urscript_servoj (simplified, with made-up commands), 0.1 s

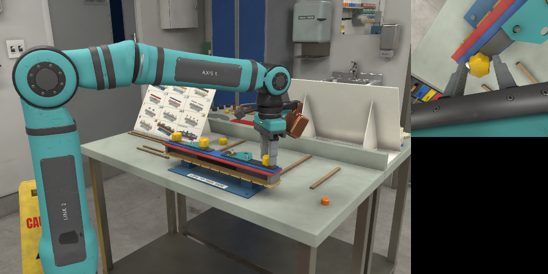R joints 39 -5 105 0 80 8, 478 -342 110, -1 0 -100, 73 68 0, 44. Base. Camera -461 -635 477, 85 44 -30, 46 -89 -3
servoj([0.6863, -0.0922, 1.8371, -0.0027, 1.3987, 0.1369])
rq_move(153)
set_base([0.000, 0.000, 0.0000])

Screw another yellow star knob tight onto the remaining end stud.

rq_move(246)
